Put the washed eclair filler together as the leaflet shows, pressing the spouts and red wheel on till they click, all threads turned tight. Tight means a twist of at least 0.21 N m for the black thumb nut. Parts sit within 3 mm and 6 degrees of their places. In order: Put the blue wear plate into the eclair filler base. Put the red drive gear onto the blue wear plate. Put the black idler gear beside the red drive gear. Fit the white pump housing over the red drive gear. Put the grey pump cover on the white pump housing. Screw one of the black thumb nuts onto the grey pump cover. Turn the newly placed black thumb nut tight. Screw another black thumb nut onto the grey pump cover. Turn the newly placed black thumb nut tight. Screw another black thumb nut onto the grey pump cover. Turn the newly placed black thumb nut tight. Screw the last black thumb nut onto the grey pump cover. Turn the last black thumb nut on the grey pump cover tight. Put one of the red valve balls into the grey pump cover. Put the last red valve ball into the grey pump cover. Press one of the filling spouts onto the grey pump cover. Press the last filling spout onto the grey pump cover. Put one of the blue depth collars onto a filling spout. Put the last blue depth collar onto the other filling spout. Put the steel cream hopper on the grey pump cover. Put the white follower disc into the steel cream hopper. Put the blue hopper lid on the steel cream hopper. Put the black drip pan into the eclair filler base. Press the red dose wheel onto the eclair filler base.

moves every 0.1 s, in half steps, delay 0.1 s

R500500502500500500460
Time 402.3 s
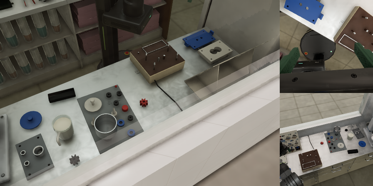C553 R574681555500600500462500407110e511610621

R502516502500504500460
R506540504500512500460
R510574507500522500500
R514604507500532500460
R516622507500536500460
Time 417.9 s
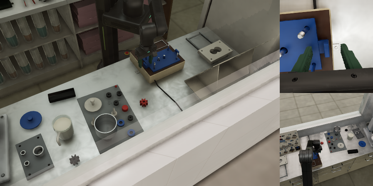C553 R514751494501600500415501448056e512634566

R526424528500492500500
R546412550500482500500
R569420567500476500500
R582438580500472500500
R588454585500468500500
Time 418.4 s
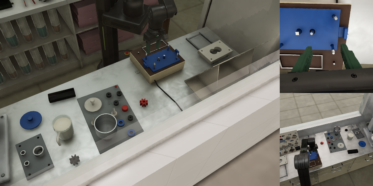C553 R526732506500600500423500437056e513624581

R590462589502468500500
R592470591502466498500
R594474591500466498500
R596478591500466498500
R595484593502466500500
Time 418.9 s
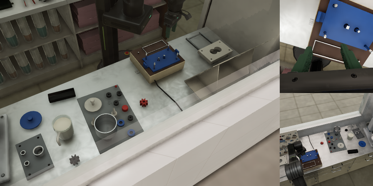C553 R551723529500600499446500416056e517616600

R595490593502466500500
R596494591500466498500
R596498591500468498500
R588506585502470498500
R569516567502476498500
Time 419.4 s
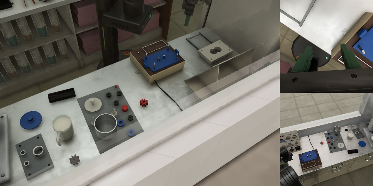C553 R576721554500600499474499403056e522614612

R545520543500484498500
R520512522500492500500
hold
hold
hold
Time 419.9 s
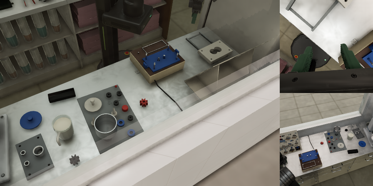C553 R585724562500600500485500401056e527615614

R500500502
hold
R500500502
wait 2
B500499499
B499495496
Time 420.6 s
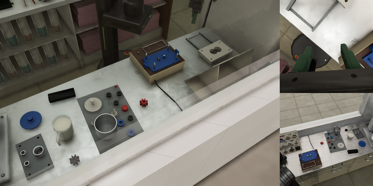C553 R585724562500600500484500401056e527615614

B498488492
B496479486
B494471480
B493465475
B492458471
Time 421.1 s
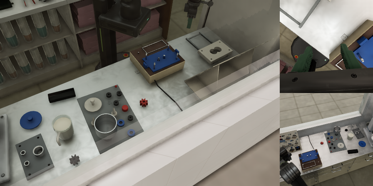C553 R575724548500600500479500402056e521615605

B490452466
B488447462
B487442459
B487438456
B486435454
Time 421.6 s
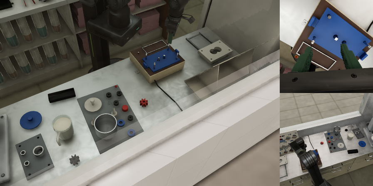C553 R544724512500600500466500406056e500615578

B485432452
B485431451
B485431451
B485431452
B485432452
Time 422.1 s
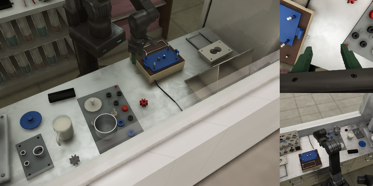C553 R502724476500600500451500413056e466615545

B485434454
B486438456
B487442459
B489446462
B490451466
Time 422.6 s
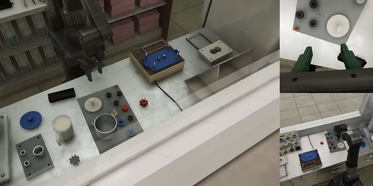C553 R448724444500600500436500423056e429615520

B491458470
B493465474
B495471479
B496478485
B497486491
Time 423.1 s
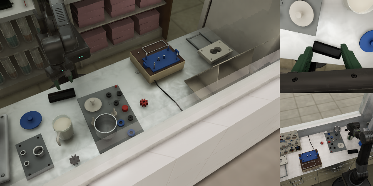C553 R419724432500600500429500430056e404615508

hold
hold
hold
hold
hold
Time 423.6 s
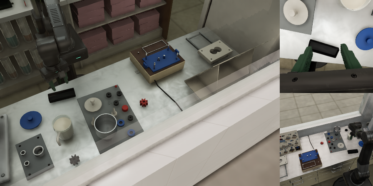C553 R414724430500600500428500431056e399615507

R522502506500494500500
R550508508500486500500
R581514512500480500500
R603520514500474500500
R617522517500470500500
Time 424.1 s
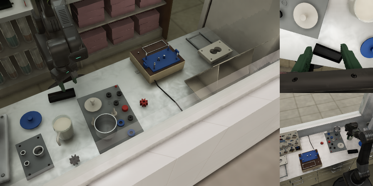C553 R426727432500600500436500423056e403616506

R619524517500468500500
R621526517500468498500
R621528517500468498500
R619528517500470498500
R619530517500470498500
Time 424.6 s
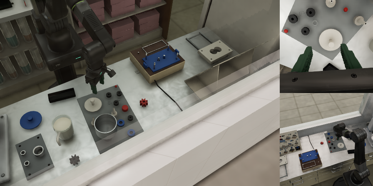C553 R459734436499600500462500408056e420622502

R619532517500468498500
R619534517500468498500
R617536515498470498500
R615540514498470500500
R609546514500470500500
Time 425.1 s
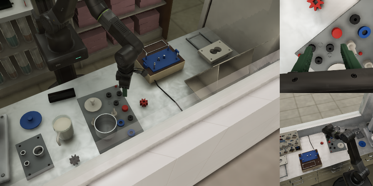C553 R492744440500600500490500401056e439633499

R599550513500474498500
R574552509500482498500
R544546507500488498500
R518526501
R504506500
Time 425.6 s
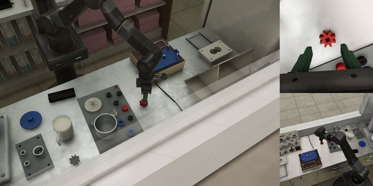C553 R513757443499600500509500400056e456648497

R498498500
hold
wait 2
R494496500
hold
R494496500
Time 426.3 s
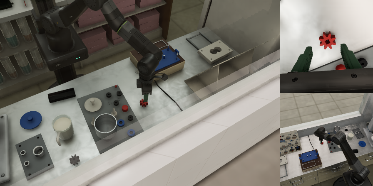C553 R513757442500600500508500400056e456649497

R496498500
hold
hold
R498516500
R496536498
R496554498
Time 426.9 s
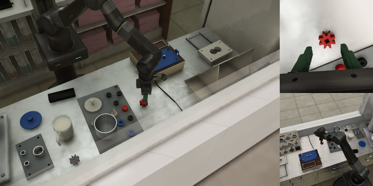C553 R512757442500600500508500400056e457649497

R498560500
R498550502
R498532502
R496514502
hold
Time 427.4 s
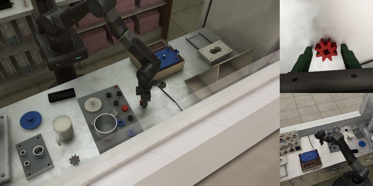C553 R512772442500600500508500400056e461656494

R498498500
hold
R498498500500500500460
R498498502500500500460
R498498502500500500460
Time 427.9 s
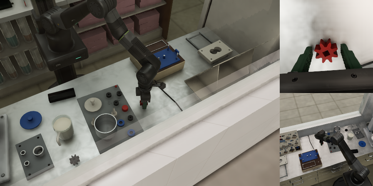C553 R512772442500600500508500400056e461656494

R498498500500500500460
R498498500500500500490
R496498500500500500490
R496492502500500500490
R498472502
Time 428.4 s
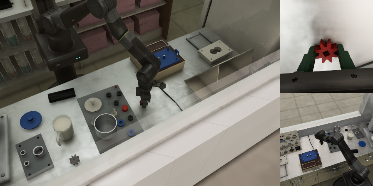C553 R512772442499600500508500400042e461656494

R506446504
R533426514
R562418529500498500500
R585426546500496500500
R596442559
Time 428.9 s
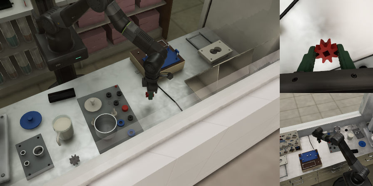C553 R522756446500600500509500400042e460652498

R597454575500498498500
R588460589500496498500
R566466605
R545472618500496500500
R521478628
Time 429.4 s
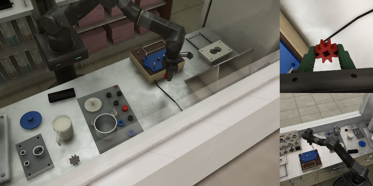C553 R545745470500600500512500401042e469655512

R502484631500496500500
R484490629
R473496622502498498500
R473504598502498498500
R477510570
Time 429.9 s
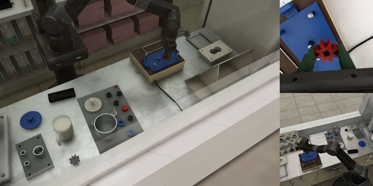C553 R543743504500600500515500401042e465644530

R487508537
R493502512
hold
hold
R498498500500498500500
